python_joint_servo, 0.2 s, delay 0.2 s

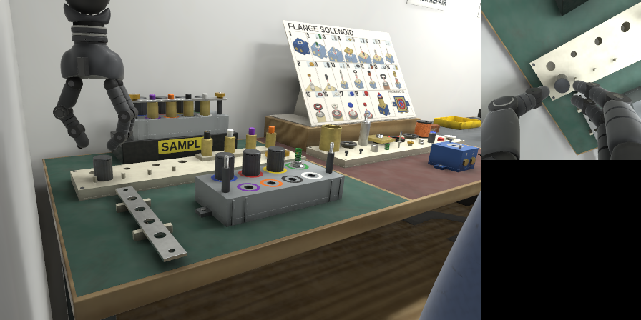R joints 121 -12 -124 80 -55 37 -56, 759 273 106, 0 -1 -100, -51 -86 1, 40, tips 0 -32 176, 15 31 178, -15 30 178. Torso joints 605. Base. Camera 55 386 268, 81 -51 -28, -52 -85 4
arm.servo_j([2.117, -0.209, -2.161, 1.389, -0.961, 0.647, -0.972])
arm.gripper.move(0.040)
arm.move_thumb(0.000, -0.032, 0.176)
arm.move_index(0.015, 0.031, 0.178)
arm.move_middle(-0.015, 0.030, 0.178)
torso.move(0.605)
base.move(0.000, 0.000, 0.000)

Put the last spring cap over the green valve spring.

arm.servo_j([2.098, -0.201, -2.149, 1.392, -0.970, 0.618, -0.981])
arm.move_middle(-0.015, 0.031, 0.178)
torso.move(0.604)
